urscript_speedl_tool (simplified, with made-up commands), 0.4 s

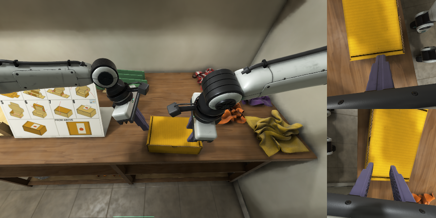R 101 406 239, -3 98 21, 4 -21 98, 39. L -73 427 277, 30 95 -1, -4 0 -100, 0. Base. Head 0 49. Camera 535, 0 75 66, 100 0 0

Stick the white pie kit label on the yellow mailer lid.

right: speedl(in_tool([-0.206, 0.168, 0.021, -0.58, 0.16, -0.03]), a=5)
right: rq_move(194)
left: speedl(in_tool([0.042, -0.032, -0.069, 0.06, -0.24, 0.02]), a=5)
left: rq_move(219)
set_base([0.000, 0.000, 0.000])
set_head([0.00, 0.00])
